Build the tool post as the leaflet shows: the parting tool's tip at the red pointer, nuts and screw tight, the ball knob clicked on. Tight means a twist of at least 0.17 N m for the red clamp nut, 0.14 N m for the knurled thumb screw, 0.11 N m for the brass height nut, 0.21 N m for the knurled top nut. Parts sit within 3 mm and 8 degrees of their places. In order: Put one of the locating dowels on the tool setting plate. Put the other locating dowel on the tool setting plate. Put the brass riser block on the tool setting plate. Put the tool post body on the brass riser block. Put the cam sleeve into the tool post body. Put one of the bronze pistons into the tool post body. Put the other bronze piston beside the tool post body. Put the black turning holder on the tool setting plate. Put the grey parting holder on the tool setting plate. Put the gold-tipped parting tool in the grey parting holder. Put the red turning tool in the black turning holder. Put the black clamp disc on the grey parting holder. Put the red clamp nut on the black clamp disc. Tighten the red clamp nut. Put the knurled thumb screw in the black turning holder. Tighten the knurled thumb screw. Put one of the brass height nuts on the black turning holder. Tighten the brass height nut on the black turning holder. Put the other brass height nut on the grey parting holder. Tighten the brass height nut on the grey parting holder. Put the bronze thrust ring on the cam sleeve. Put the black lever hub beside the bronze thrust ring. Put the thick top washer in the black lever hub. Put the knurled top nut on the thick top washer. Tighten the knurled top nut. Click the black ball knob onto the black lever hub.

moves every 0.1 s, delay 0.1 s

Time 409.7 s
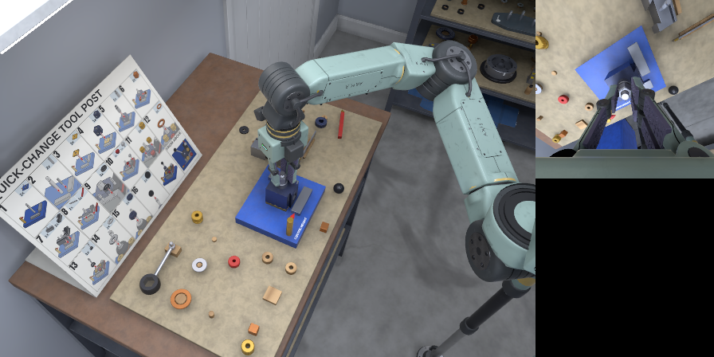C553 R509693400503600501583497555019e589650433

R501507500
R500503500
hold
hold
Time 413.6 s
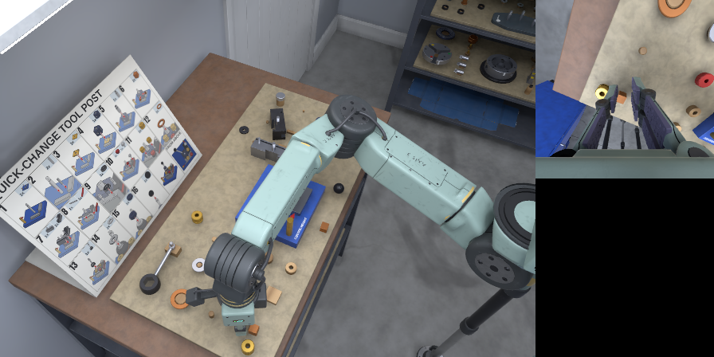C553 R489710328500600500495500600022e538658403

R500505500
R501509500
R502511500
R503510499
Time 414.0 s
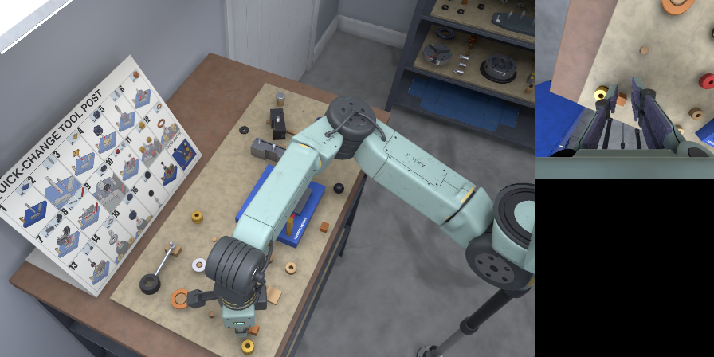C553 R489713328500600500495500600022e538659403

R505507498
R505504498
R503502499
hold
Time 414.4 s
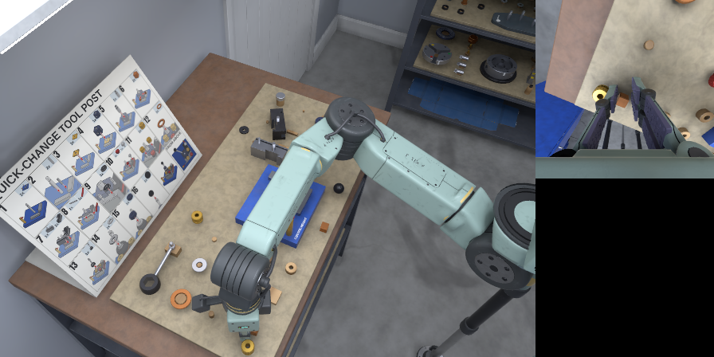C553 R491716327500600500495500600022e538660404

hold
R500500500500500500490
hold
hold
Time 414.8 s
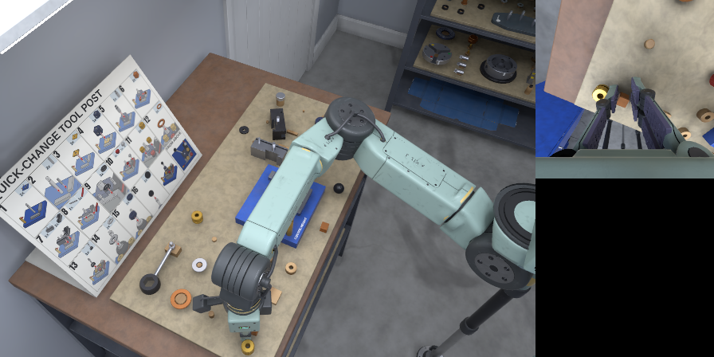C553 R491716327500600500495500600018e538660404

hold
hold
hold
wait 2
R500494500
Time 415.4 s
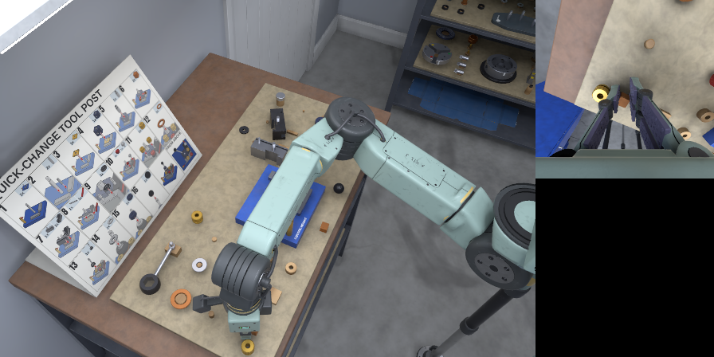C553 R491716327500600500495500600015e538660404

R500487501500499500500
R502481504500495500500
R504478509500489500500
R508480517500478500500e510501513
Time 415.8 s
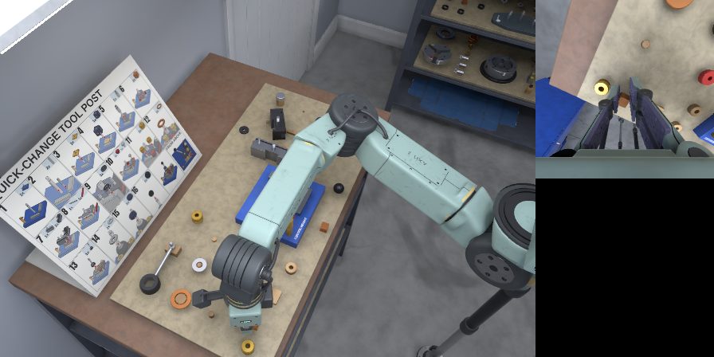C553 R491710328500600500490500599015e539658404

R512487524500469499500
R512490528500464499500e519499521
R513490529501463500500e523491521
R513490528501463500500e522495520
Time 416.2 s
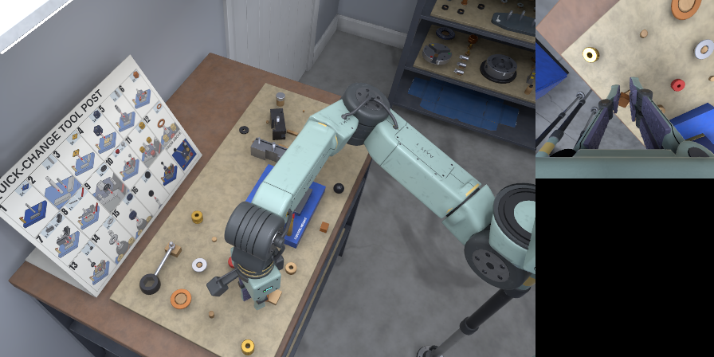C553 R496704339499600500445500584015e545658412

R513491528500463499500e524493519
R513491529500463499500e526493519
R513489529500463500500e525497518
R513490529501462500500e527492516
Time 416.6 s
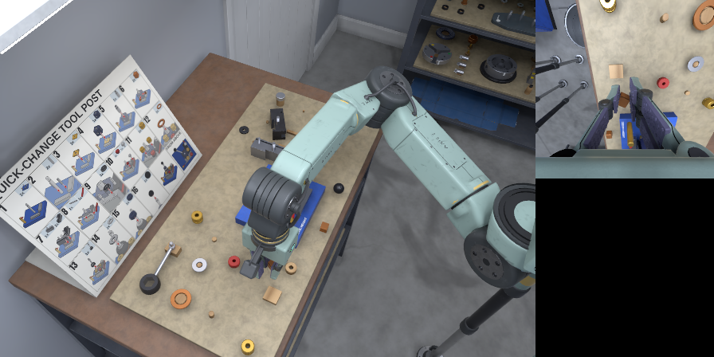C553 R503699351499600500409499541015e557655420

R513490529501462500500e527494515
R514490528500462499500e529492514
R513491528500463499500e527496513
R512490528501463500500e528493511
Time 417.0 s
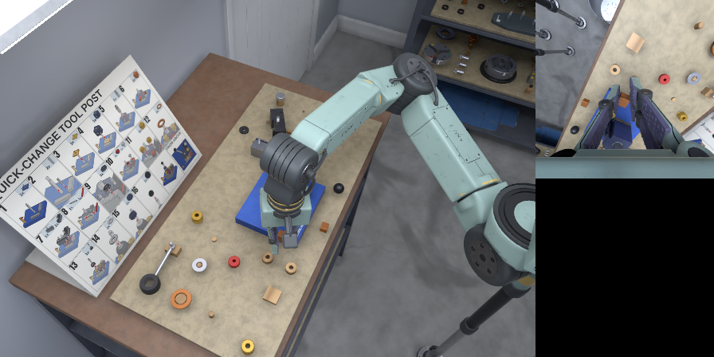C553 R509695364499600500401499485015e569653427

R513490529500462500500e528497511
R513490528500463499500e527496509
R513491529501463499500e526498508
R513490529501462500500e528496507
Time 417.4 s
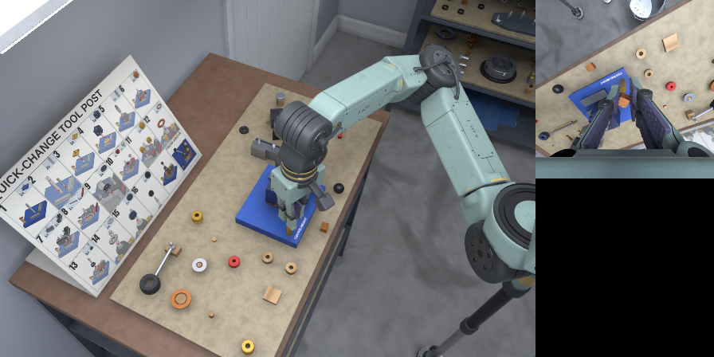C553 R515691377499600499425499434015e582651432

R513490528500463500500e530494506
R513491528500464500500e525496504
R512495526500465500500e524499504
R509505521501472500500e520500503
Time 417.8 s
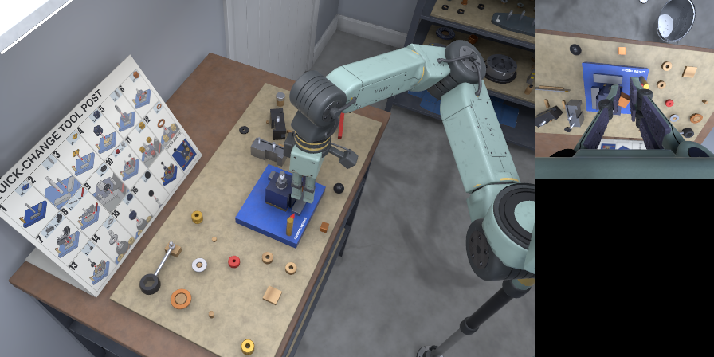C553 R521687389499600499471499404015e594650434

R507515515501479500500e514507504
R504527509500487500500
R502535504500495500500
R500532501
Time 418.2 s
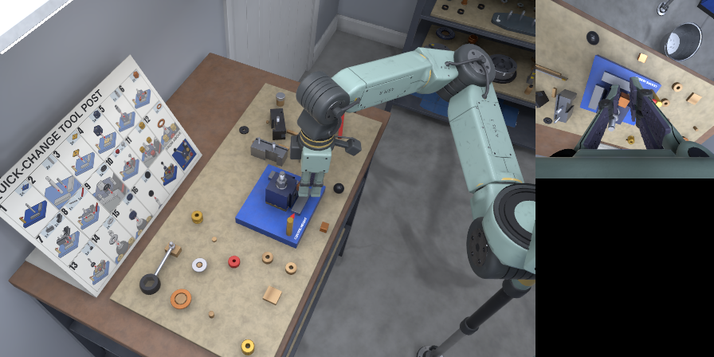C553 R523695395500600499497499400015e601654436

R500523500
R500513500
R500505500
hold
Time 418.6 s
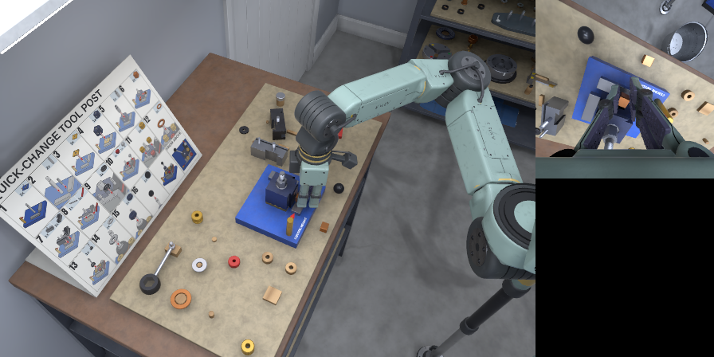C553 R523704395500600499498499400015e602660438

hold
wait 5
R500500500500499500500
R499500500
R498500501500498499500
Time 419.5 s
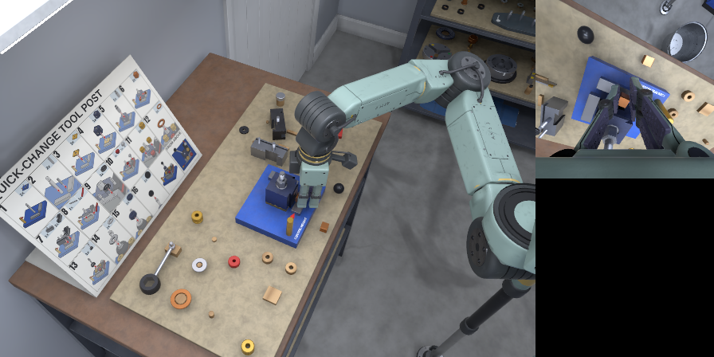C553 R523704395500600499498499400015e602660438

R497500501500497499500
R496500501
R496500502
R496500502
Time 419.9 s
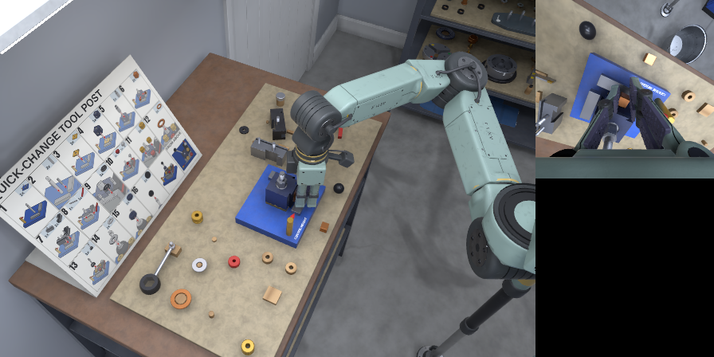C553 R522704395501600499501499400015e600660438

R495500502
R496500502
hold
hold
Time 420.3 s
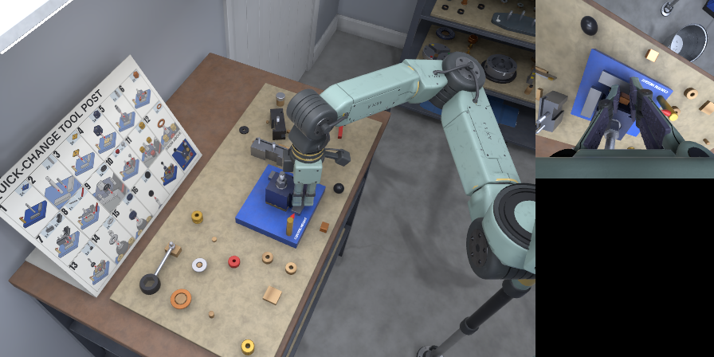C553 R521704396501600499501499400015e599660438

R499500500500500500510
R500500500500500500505
hold
hold
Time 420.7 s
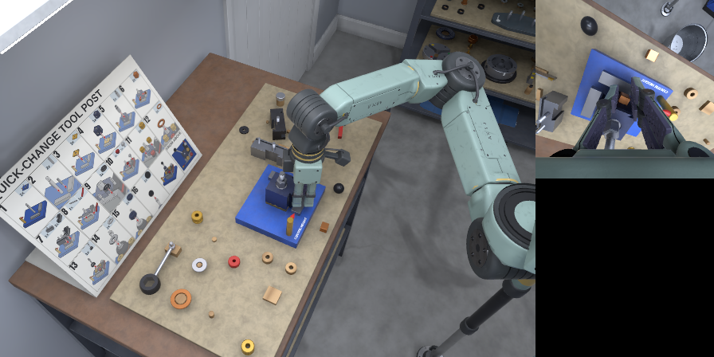C553 R521704396501600499501499400020e599660438

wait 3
R501500499
R503500498
R506500498500500501500
R508500498501500502500
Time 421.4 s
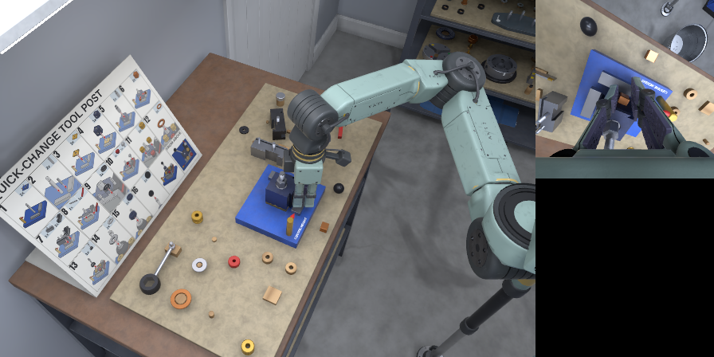C553 R521704395501600499501499400020e599660438

R507500501503500507500
R506500504505500512500
R505499506506500514500
R503499506506500512500
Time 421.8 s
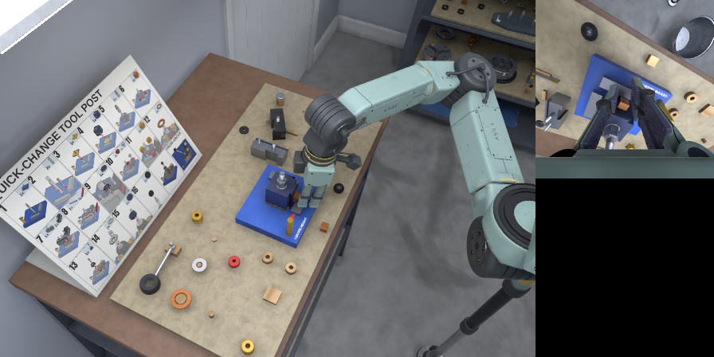C553 R524704396490599504501504400020e607661438

R499500505504500507500
R496500503
R495501503
R495500503
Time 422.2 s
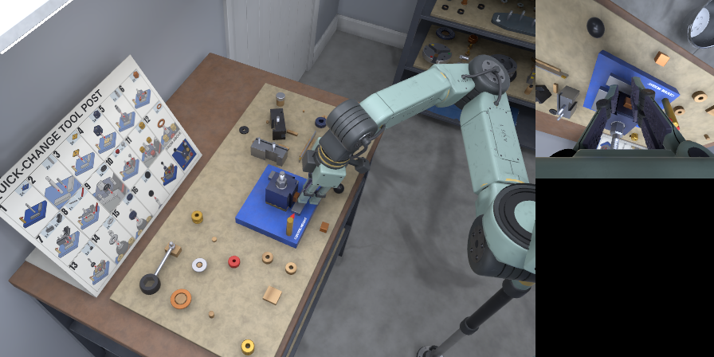C553 R524704398479597510500510401020e612662438

R496500502
R497500501
R499500500500500501500
R500500500
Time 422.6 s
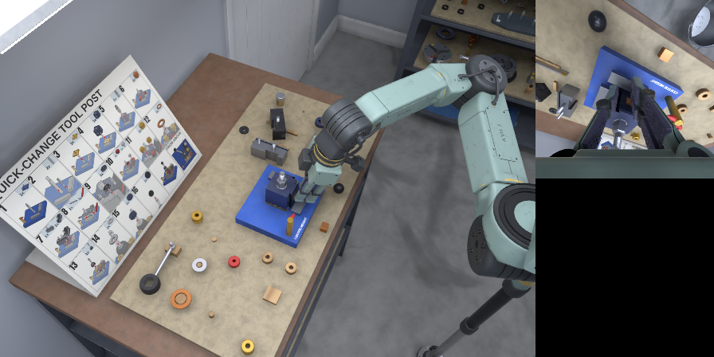C553 R522704399479597510500510401020e611662438

hold
hold
hold
R501500499
R503500499
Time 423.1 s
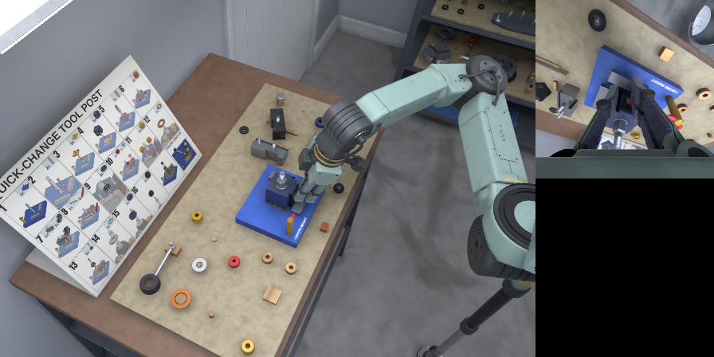C553 R522704399478597510500510401020e612662438

R506500498
R507500496
R506500497
R504500499
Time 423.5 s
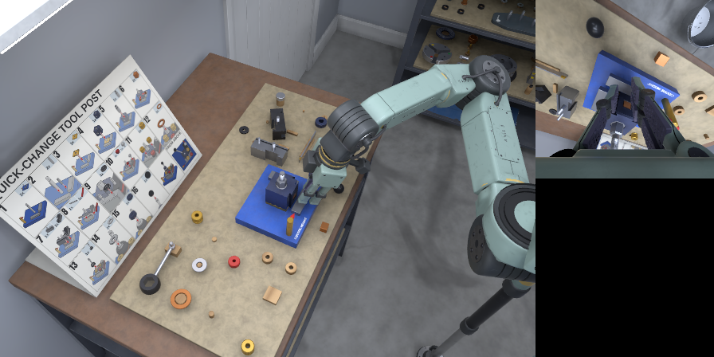C553 R525704397478597510500510401020e613663438

R502500499
R501500499
hold
hold
R500497500
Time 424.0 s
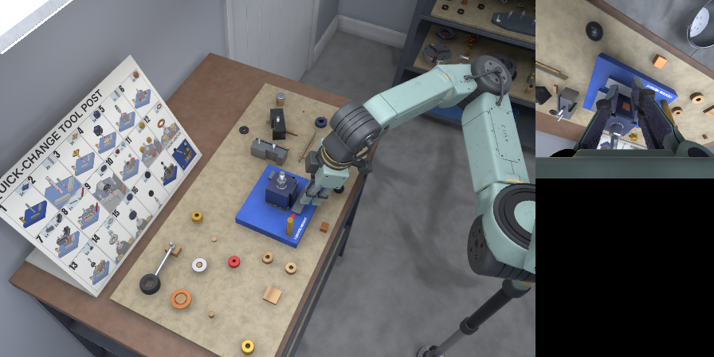C553 R526704397478597510500510401020e614662438

R500494500
R501492498499505499500
R502493495498513499507
R504499492496522499500
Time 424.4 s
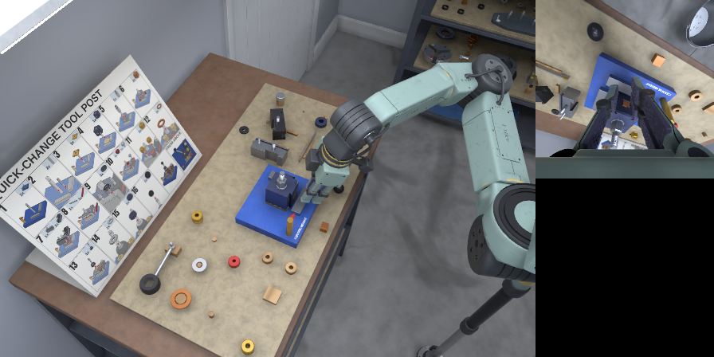C553 R526702397479597510497509401020e613661438

R505505489495530498500
R506507487495534497500
R506507485494536497500
R506507486494536498500e493484495
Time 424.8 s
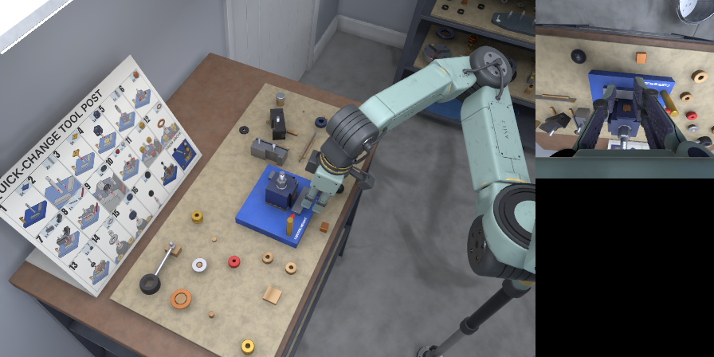C553 R528703392486598511457504410027e610655437

R506507487494535498500e495485495
R506508486494535498500
R506508486494534498500
R506507486494535498500e494500500
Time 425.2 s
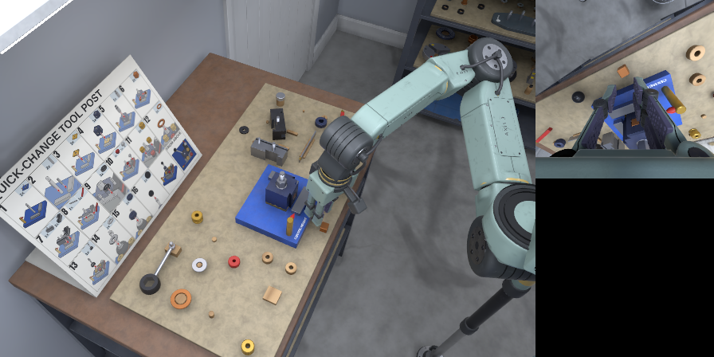C553 R530706386494600507417499445027e607648435

R506507487494534498500e493509502
R504507490495526498500e496507502
R503505494497516499500e499502500
R501503497499509500500
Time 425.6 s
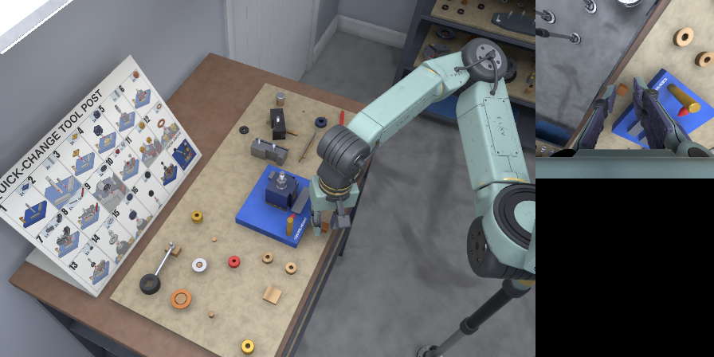C553 R533710381499600501401499489027e605649435

R500502499
R500501500
hold
hold
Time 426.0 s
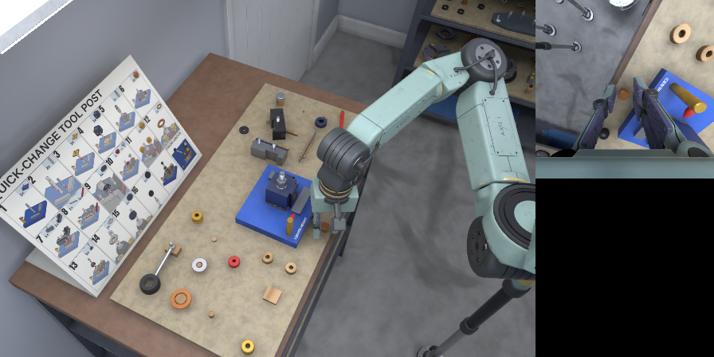C553 R533711380499600500400499497027e605649435

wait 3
R500503500
R500506500
R500509500500499499500
R500511500
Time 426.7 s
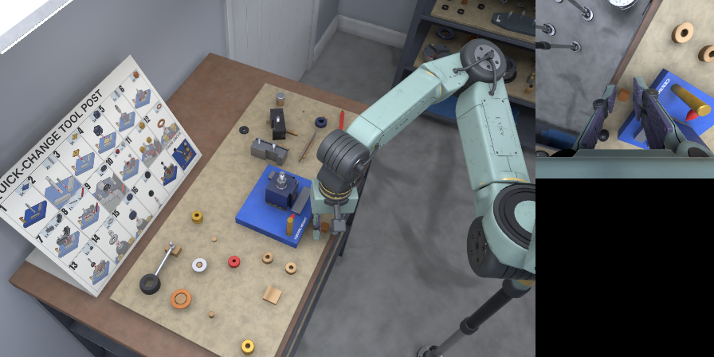C553 R533712380499600500400499496027e605650435

R500510500
R500507500
hold
hold
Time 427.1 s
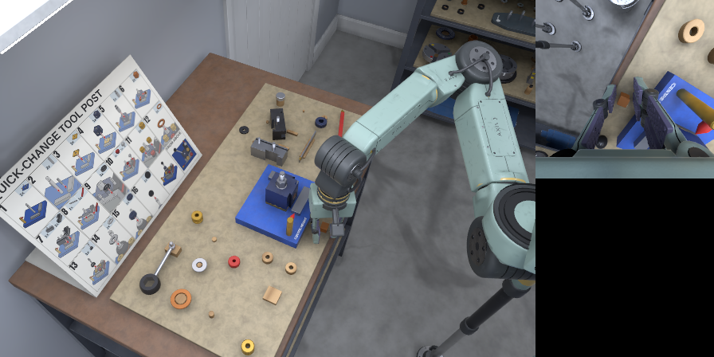C553 R533716380500600500400500496027e604651436

R500500500500500500485
hold
hold
hold
hold
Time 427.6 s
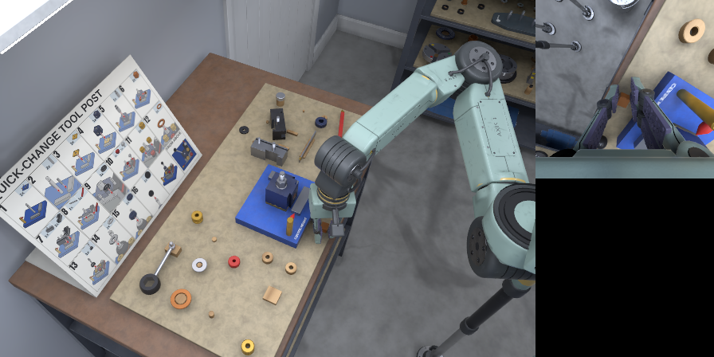C553 R533716380500600500400500496016e604652436

hold
R500500500500500500496
hold
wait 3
R500492500
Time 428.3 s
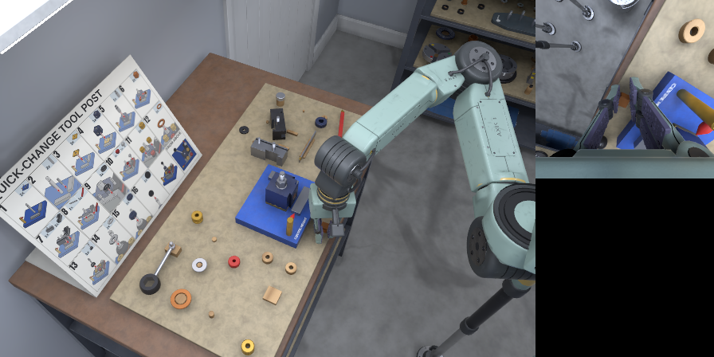C553 R533716380500600500400500496015e604652436

R500483500
R500473500500501500500
R499466501500503500500
R498468504500510500500
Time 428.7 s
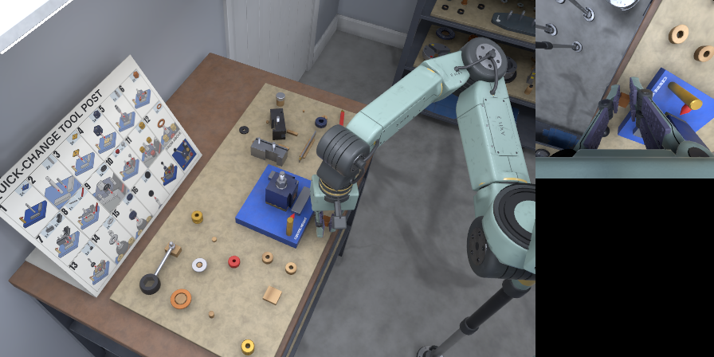C553 R533707380500600500400500497015e605649435

R496476507500519500500e502494498
R494483511500528500500e500500500
R493491513500534500500e501498499
R492494514500537500500e500500500
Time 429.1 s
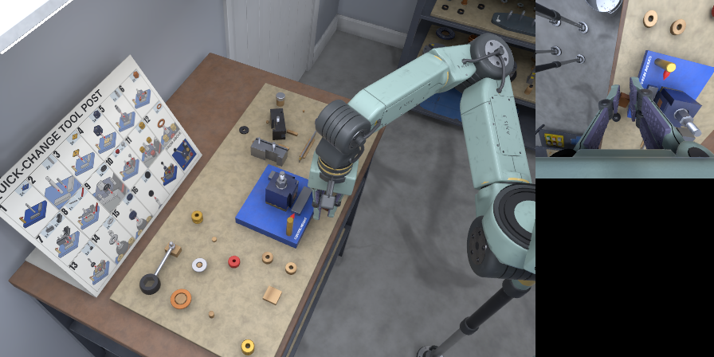C553 R531697384500600500405500530015e606645434

R492494514500537500500e501497499
R492494514500538500500e502495498
R492494514500538500500e500499499
R493494514500537500500e501496498
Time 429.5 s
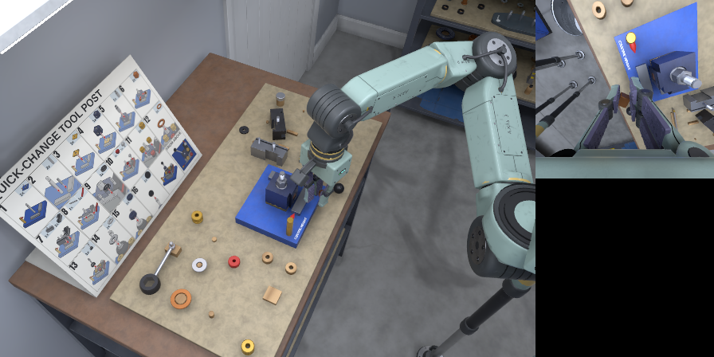C553 R528695390500600500436500577015e606644433

R492494514501538500500e500497499
R492494514501538500500e498499500
R492494514500538500500e500494497
R492494514500537500500e499498499
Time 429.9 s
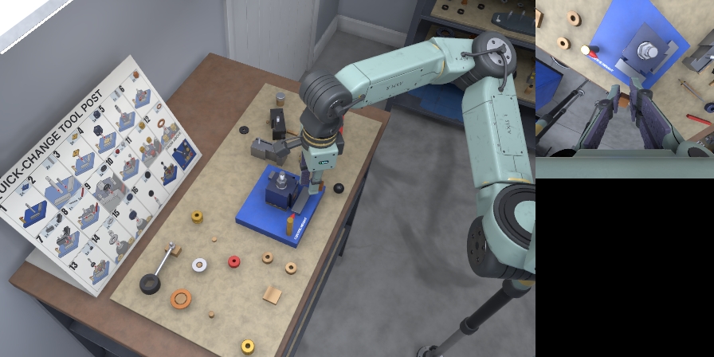C553 R524692396500600500488500599015e606644433

R492494514501538500500e498500500
R492494514501538500500e499493497
R493494514500538500500e498499500
R493494514500537501500e498500500
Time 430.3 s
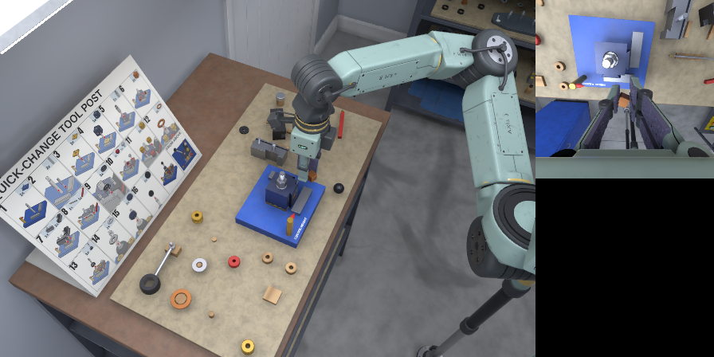C553 R521689402500600500545500589015e605641432

R492495514500538500500e498495498
R492494514501538500500e495499499
R492494513501537500500e496499499
R493495513500537500500e498495497
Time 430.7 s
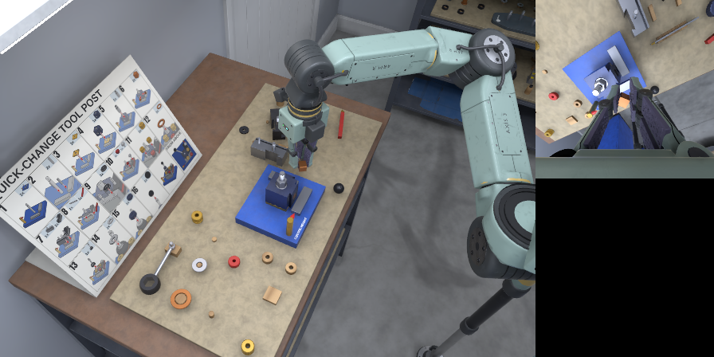C553 R518687409500600500586500551015e604641432

R493497513500535500500e496502501
R494506511500528500500e495507503
R495517508500521500500e499507503
R498528504501513501500
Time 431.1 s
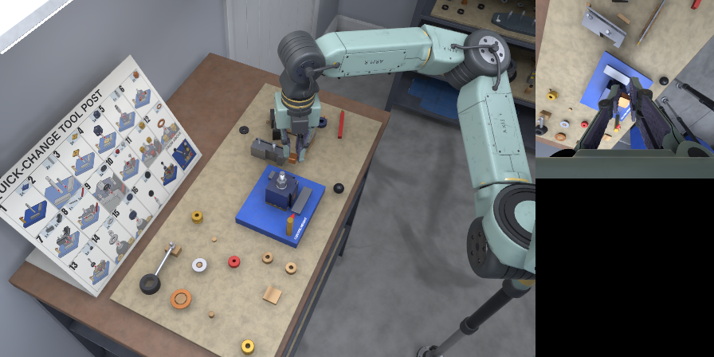C553 R515688414500600500600500505015e602642432

R500535501
R500533501500501500500
R500525500
R500514500
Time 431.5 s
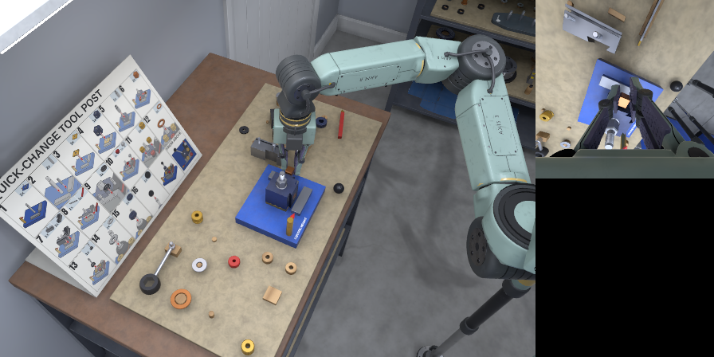C553 R515702415500600500600500497015e603647434

R500506500
hold
hold
hold
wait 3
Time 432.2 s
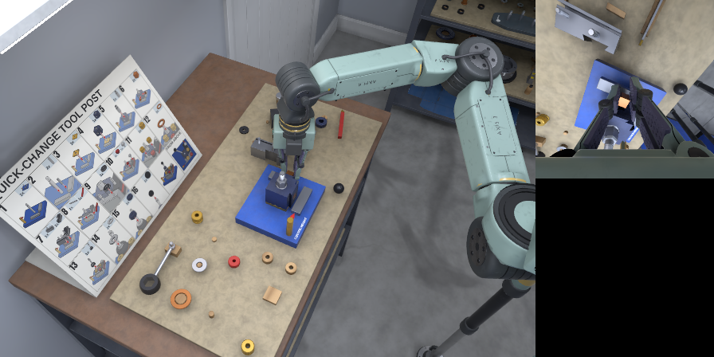C553 R515704415500600500600500498015e603648435

hold
R500500499500501500500
R499500498
R499500497
R498500496
R498499495
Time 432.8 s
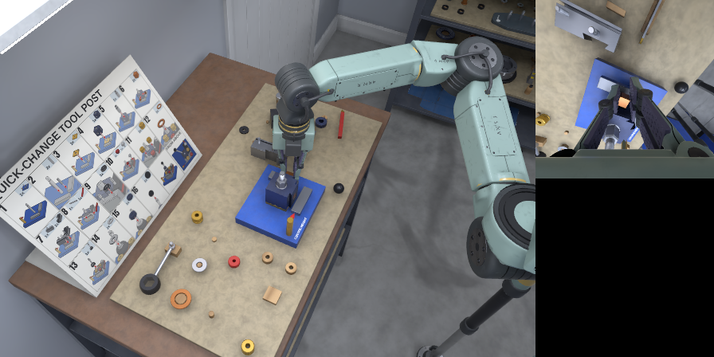C553 R514704414500600500600500497015e602648434

R498499495
R498500496
hold
R499500499
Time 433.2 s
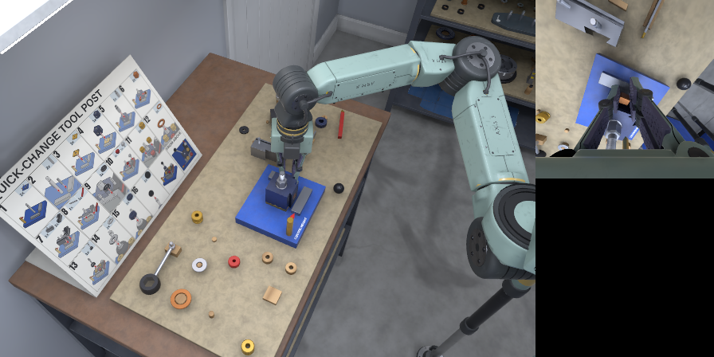C553 R513704412500600501600500497015e601648434

hold
hold
R500500500499500500510
R500500500499500500505
hold
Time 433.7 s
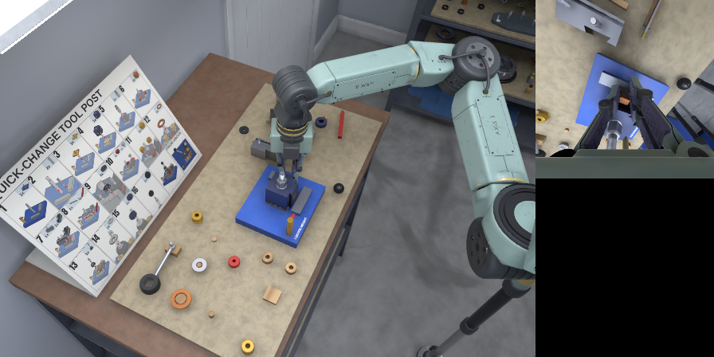C553 R513704412500600500600500497017e601648434

hold
hold
R501500502
R502500503
R502500506500500501500
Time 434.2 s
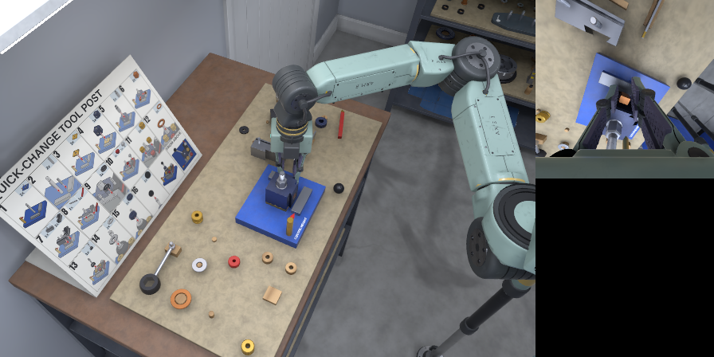C553 R514704412500600500600500497020e601648434

R502500507499500501500
R500500508493500503500
R496500507488500506500
R494500505486500507500
